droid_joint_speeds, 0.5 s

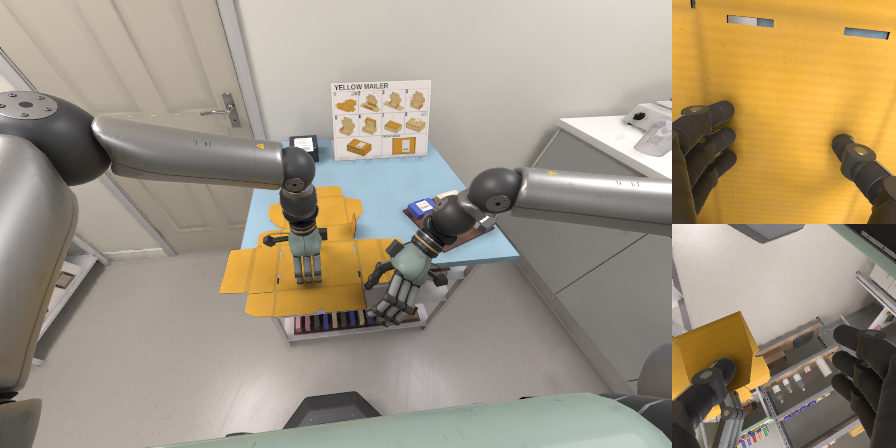R joints 103 63 -111 129 -48 32 -8, 339 -116 81, -32 63 -71, -91 0 41, 79, tips 0 -50 145, 23 47 147, 0 47 147, -23 48 147. L joints 107 13 -113 101 -68 13 -2, 485 29 20, -1 0 -100, 100 1 -1, 79, tips 0 49 145, 23 -48 146, 0 -48 146, -23 -48 147. Torso joints 685. Base. Head -6 47. Camera 131 -10 551, 68 -7 -73, -10 -99 0

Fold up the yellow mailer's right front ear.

[-0.07, -0.55, -0.03, -0.12, 0.01, -0.24, 0.23, 0.38, 0.000, 0.000, 0.000, 0.000, 0.000, 0.000, 0.000, 0.000, 0.000, 0.000, 0.000, 0.000, 0.01, -0.01, -0.01, 0.00, 0.01, 0.01, 0.01, 0.34, 0.000, 0.000, 0.000, 0.000, 0.000, 0.000, 0.000, 0.000, 0.000, 0.000, 0.000, 0.000, -0.002, 0.000, 0.000, 0.000, 0.00, 0.00]
